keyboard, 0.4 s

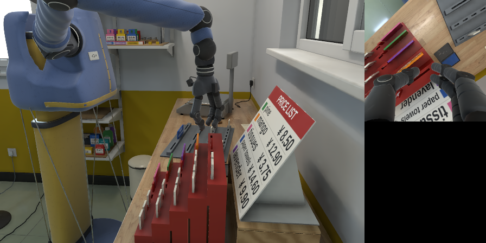R 87 337 1048, 5 100 5, 73 -7 68, 26, tips 0 -25 176, 15 23 178, -15 23 177. Base. Camera 586, 0 30 95, 100 1 0

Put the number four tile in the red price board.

> d1 f17 w70 q16
